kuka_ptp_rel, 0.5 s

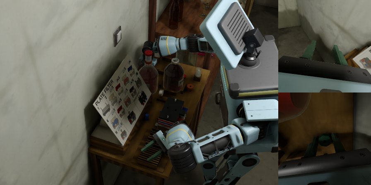R joints 52 51 -49 50 -113 74 -77, 461 -570 15, -1 -1 -100, 93 -36 0, 42. L joints 93 29 -124 122 15 -112 -46, 450 220 190, 80 47 -38, 50 -86 0, 50. Torso joints 510. Base. Camera 447 1156 1544, 3 -71 -71, -100 -4 0

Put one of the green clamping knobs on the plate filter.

R: PTP_REL {A1 0.18, A2 1.80, A3 0.15, A4 3.25, A5 0.41, A6 1.68, A7 1.23}
R: GRIP(24.9)
